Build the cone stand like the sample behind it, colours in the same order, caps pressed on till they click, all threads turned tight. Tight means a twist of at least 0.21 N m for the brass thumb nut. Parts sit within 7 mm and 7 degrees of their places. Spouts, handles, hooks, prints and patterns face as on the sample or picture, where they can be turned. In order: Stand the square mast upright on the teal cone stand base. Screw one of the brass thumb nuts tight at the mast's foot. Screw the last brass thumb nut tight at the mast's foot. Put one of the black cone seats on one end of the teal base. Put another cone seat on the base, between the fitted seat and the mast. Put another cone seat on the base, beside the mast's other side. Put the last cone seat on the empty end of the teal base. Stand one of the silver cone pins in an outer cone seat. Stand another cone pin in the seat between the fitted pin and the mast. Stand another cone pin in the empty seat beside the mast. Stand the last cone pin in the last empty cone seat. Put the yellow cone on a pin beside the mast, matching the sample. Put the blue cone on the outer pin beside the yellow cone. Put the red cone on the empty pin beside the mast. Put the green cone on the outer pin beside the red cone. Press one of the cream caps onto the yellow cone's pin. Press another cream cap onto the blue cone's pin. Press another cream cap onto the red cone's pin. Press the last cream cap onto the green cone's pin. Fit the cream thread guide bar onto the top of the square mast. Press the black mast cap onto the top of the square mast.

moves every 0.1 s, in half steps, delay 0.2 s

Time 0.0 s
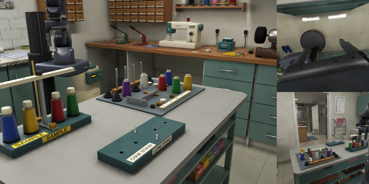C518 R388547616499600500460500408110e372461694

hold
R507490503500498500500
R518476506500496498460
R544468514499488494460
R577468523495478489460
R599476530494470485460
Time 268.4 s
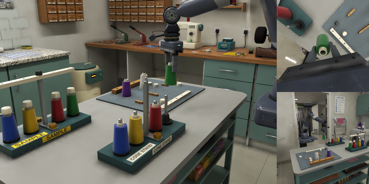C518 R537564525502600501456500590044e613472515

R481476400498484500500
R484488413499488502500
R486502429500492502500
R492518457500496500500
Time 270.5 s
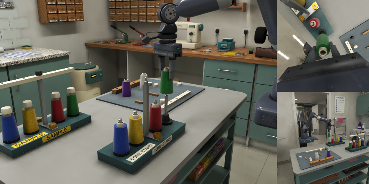C518 R529564492501600502441499580044e607476502

R504516501
R502518501
R502516501
R502510501
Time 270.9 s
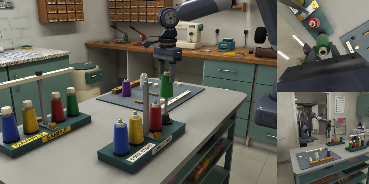C518 R529567492501600502441499580044e607477502

hold
hold
hold
R502518501
R502540501
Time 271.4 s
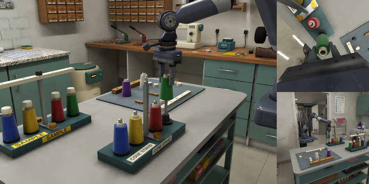C518 R529569492501600502441499580044e606477502

R502550501
R502548500
R502550500
R502550500
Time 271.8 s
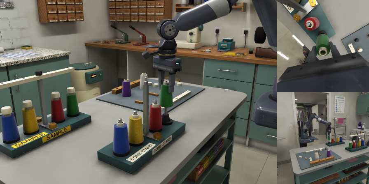C518 R529578492501600502441499580044e603479502

R502546501
R502544501
R502532501
R502520501
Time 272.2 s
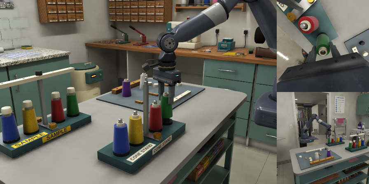C518 R529589492501600502440499580044e599483501

hold
R502500500500500502500
hold
hold
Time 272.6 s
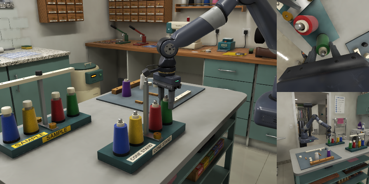C518 R529593492501600502440499580044e597485501

R502500501498500500511
hold
hold
hold
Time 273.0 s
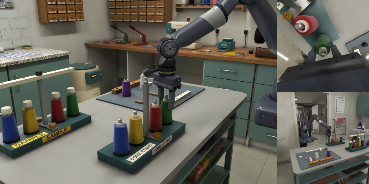C518 R529593492501600501440499580051e597485501

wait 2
R502488501
R502476501
R502464501
R503458503
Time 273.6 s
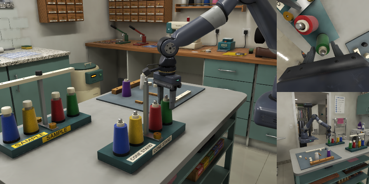C518 R529592492500600501440499580055e598485501

R509454510500502500500
R515458519500506502493
R522474534499508502500
R530490549499510502500
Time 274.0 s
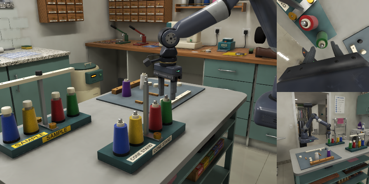C518 R530583494500600501441499581053e601481502

R533506564497516503500
R534516574497522505500
R533524589497526507500
R531526598497530507500
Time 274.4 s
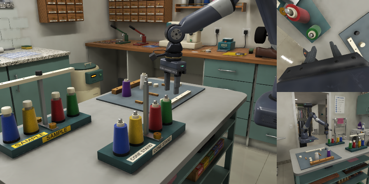C518 R537582505498600499450500587048e607476507

R523528601496532507500
R513528602496534509500
R504528604498536511500
R494526606500536510500
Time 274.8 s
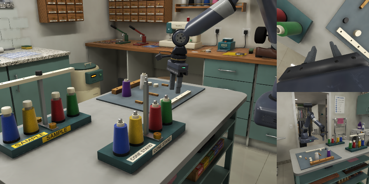C518 R542588526492600497471500596048e610474516

R486528606500532508500
R476528602500530508500
R473530595502528508500
R470534585501524506500
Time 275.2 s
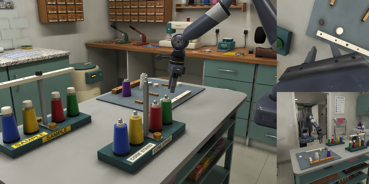C518 R539596552484599500500500600048e606480530

R476540563501516504500
R483544541501510504500
R490536519
R497524505
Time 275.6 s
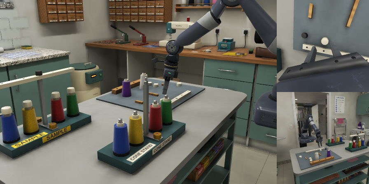C518 R534603566481598503513500599048e602486537

R500510500
hold
R504498499500502500500
hold
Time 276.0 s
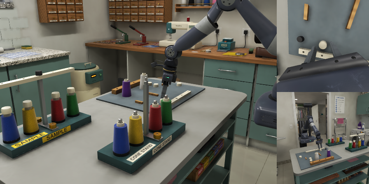C518 R533608567480598503514500599048e599491540

R502498500
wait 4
R502508500
R502518500
R502526500
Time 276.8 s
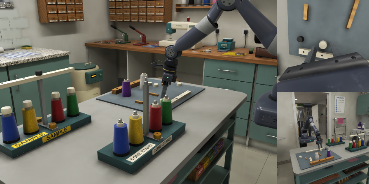C518 R533608567481598503515500599048e599491540

R502528500
R502524500
R502514500
R502504500
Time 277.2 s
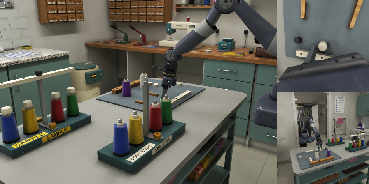C518 R533613567481598503515500599048e596494541

hold
hold
R502498500500500500460
R502498500500500500460
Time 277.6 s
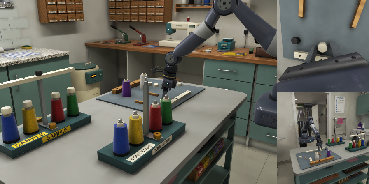C518 R533616567480598503515500599048e595495541

R502498500500500500460
R502498500500500500464
hold
hold
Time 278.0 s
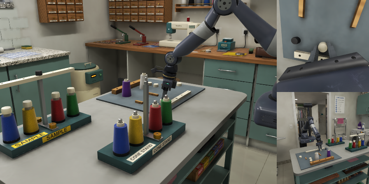C518 R533616567481598503515500599031e595495541

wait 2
R500488500
R495474497
R480460484500498500500
R462452468500494500500
R443448448500490500500
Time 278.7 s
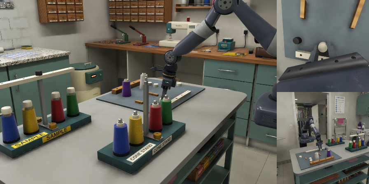C518 R532613567481598503515500599031e596494540

R428448430500486500500
R424452419500482500500
R429460416500480500500
R434462411499480502500
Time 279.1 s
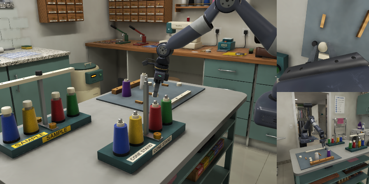C518 R520602556481598502508499600031e594492533

R437460404499478502500
R444460402500476500500
R450460399500476500500
R457458395499476502500
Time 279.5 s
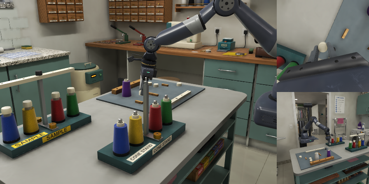C518 R504594537481598499492499600031e589496523

R467460393498476500500
R477458390500476500500
R484460387500476500500
R494460384498476500500
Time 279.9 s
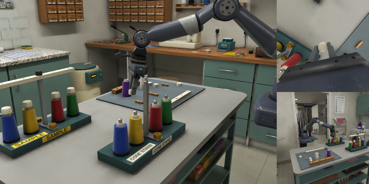C518 R494585514481598495474500596031e585500513

R500460387499476502500
R509460387500478502500
R517464385500480500500
R521470388500482500500
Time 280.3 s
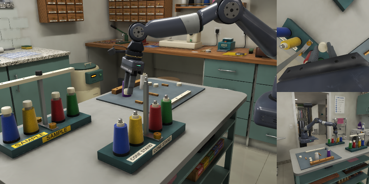C518 R491577489482598492457500590031e584501502

R525474387498484500500
R528486401498488500500
R528502424500490500500
R520516452
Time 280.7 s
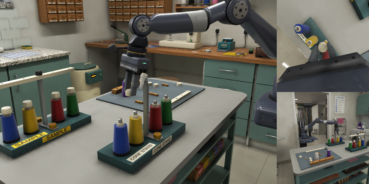C518 R495570460483598489443499582031e587501488

R513526476
R506524492
R504514499
R502506501
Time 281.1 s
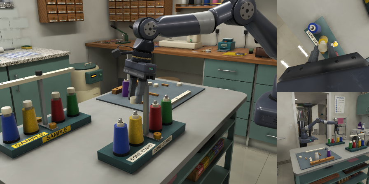C518 R499574451484598489441499580031e587502484

hold
hold
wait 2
R502506501
R502514501
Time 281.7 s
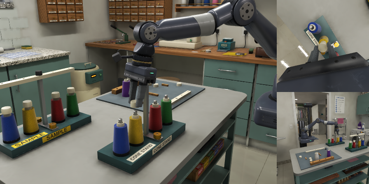C518 R499576451484598489441499580031e587502484

R502518501
R502518501
R502516501
R502514500
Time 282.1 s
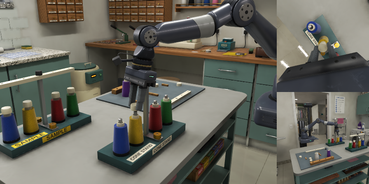C518 R499579451484598489441499580031e587503484

R502512500
R502510501
R502504501
hold
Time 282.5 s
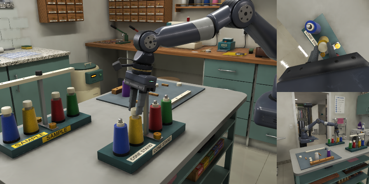C518 R499583451484598489441499580031e586504484

hold
R502508501
R502514500
R502518500
R502524500
R502530501
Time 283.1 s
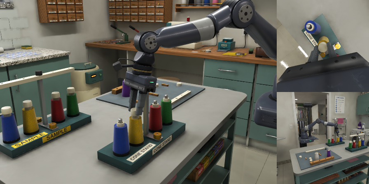C518 R499583451483598489441499581031e586504484

R502534501
R502534501
hold
hold
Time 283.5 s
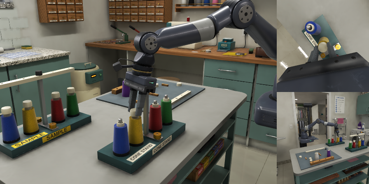C518 R498583450482598488441499581031e586505484

R505522503
R505512505
R505506505
R507502504
R505500505
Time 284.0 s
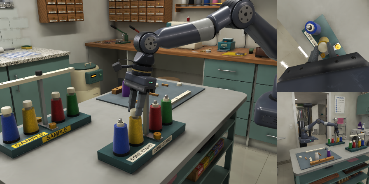C518 R498583450483598488441499580031e586505484

R505500503
hold
hold
R502500501500500500511
hold
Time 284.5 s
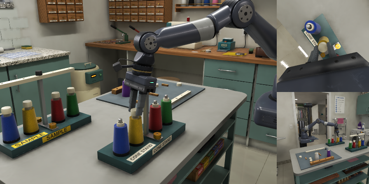C518 R499583451483598489441499581031e586504484

hold
hold
hold
hold
R502488501
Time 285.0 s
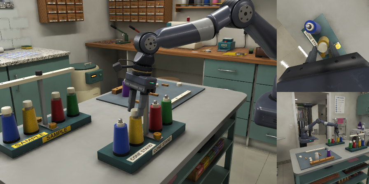C518 R499584451484598489441499581042e586504484

R501478504
R499472506
R498470509500500500506
R493470514
R489470523500502500500
